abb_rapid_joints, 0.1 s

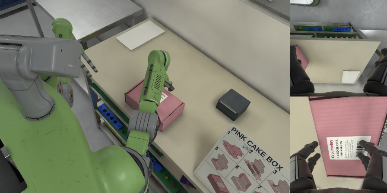R joints -37 38 36 28 38 -121 -105, 569 152 978, 9 0 -100, -99 -5 -9, 103, tips 18 -59 147, 18 60 147, -18 60 146, -18 -60 147. L joints 54 -21 95 43 66 -142 -84, 371 520 1037, 21 0 -98, 0 100 0, 126, tips 18 101 127, 18 -102 129, -18 -101 129, -18 101 129. Torso joints 758. Base. Camera -6 -370 1958, 41 45 -79, 75 -66 2
T_ROB_R: MoveAbsJ [-36.8,37.6,36.4,28.5,38.4,-121.1,-105.3], vmax, fine, tool0;
T_ROB_R: g_MoveTo 102.8;
T_ROB_R: Set_thumb [18.3,-59.0,147.0];
T_ROB_R: Set_index [18.4,59.8,146.5];
T_ROB_R: Set_middle [-18.4,60.0,146.3];
T_ROB_R: Set_ring [-18.4,-59.5,146.6];
T_ROB_L: MoveAbsJ [53.6,-20.8,94.8,43.5,65.7,-141.9,-84.2], vmax, fine, tool0;
T_ROB_L: g_MoveTo 126.1;
T_ROB_L: Set_thumb [18.4,101.3,127.0];
T_ROB_L: Set_index [18.4,-102.4,128.6];
T_ROB_L: Set_middle [-18.4,-101.5,129.1];
T_ROB_L: Set_ring [-18.4,101.3,129.2];
Set_torso [757.6];
Set_base [0.0,0.0,0.0];

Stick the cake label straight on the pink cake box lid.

T_ROB_R: MoveAbsJ [-37.5,32.3,44.0,30.8,41.0,-126.4,-102.2], vmax, fine, tool0;
T_ROB_R: g_MoveTo 102.2;
T_ROB_R: Set_thumb [18.4,-59.8,146.6];
T_ROB_R: Set_index [18.4,59.5,147.3];
T_ROB_R: Set_middle [-18.4,59.6,146.9];
T_ROB_R: Set_ring [-18.4,-59.3,146.6];
T_ROB_L: MoveAbsJ [49.0,-22.1,93.9,47.2,68.1,-143.4,-73.1], vmax, fine, tool0;
T_ROB_L: Set_thumb [18.4,92.3,134.0];
T_ROB_L: Set_index [18.4,-92.4,134.6];
T_ROB_L: Set_middle [-18.4,-91.5,135.1];
T_ROB_L: Set_ring [-18.4,91.3,135.2];
Set_torso [754.4];
Set_base [0.0,-0.2,0.0];
